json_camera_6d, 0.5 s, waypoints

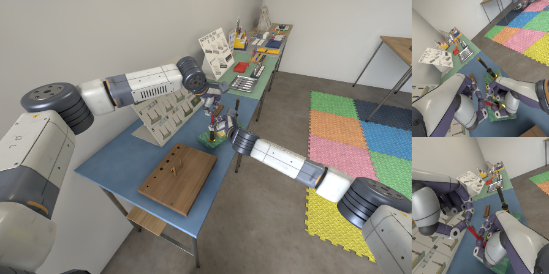R 25 -59 717, -77 0 63, 51 -59 62, 2, tips 17 33 108, 19 55 109, 6 45 63, -10 43 56, -22 42 51. L 26 -98 674, 2 73 69, -52 59 -62, 1, tips 19 -34 107, 19 -56 108, 7 -45 62, -10 -43 56, -22 -42 51. Head 12 44. Camera 1348, 0 -72 -69
{"right": {"position": [0.025, -0.059, 0.717], "rotation": [-0.377, -0.805, -0.459, 0.511, -0.593, 0.622], "gripper": 0.002, "thumb": [0.017, 0.033, 0.108], "index": [0.019, 0.055, 0.109], "middle": [0.006, 0.045, 0.063], "ring": [-0.010, 0.043, 0.056], "little": [-0.022, 0.042, 0.051]}, "left": {"position": [0.026, -0.098, 0.674], "rotation": [0.856, 0.343, -0.387, -0.517, 0.594, -0.616], "gripper": 0.001, "thumb": [0.019, -0.034, 0.107], "index": [0.019, -0.056, 0.108], "middle": [0.007, -0.045, 0.062], "ring": [-0.010, -0.043, 0.056], "little": [-0.022, -0.042, 0.051]}, "head": [0.206, 0.763]}

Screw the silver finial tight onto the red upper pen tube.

{"right": {"position": [0.025, -0.059, 0.716], "rotation": [-0.377, -0.805, -0.458, 0.508, -0.594, 0.624], "gripper": 0.000, "thumb": [0.019, 0.053, 0.094], "index": [0.025, 0.030, 0.086], "middle": [0.006, 0.045, 0.063], "ring": [-0.010, 0.044, 0.055], "little": [-0.021, 0.042, 0.051]}, "left": {"position": [0.027, -0.097, 0.674], "rotation": [0.474, 0.596, -0.648, -0.880, 0.339, -0.332], "gripper": 0.000, "thumb": [0.020, -0.057, 0.091], "index": [0.024, -0.034, 0.090], "middle": [0.007, -0.045, 0.062], "ring": [-0.010, -0.044, 0.055], "little": [-0.021, -0.041, 0.052]}, "head": [0.205, 0.763]}
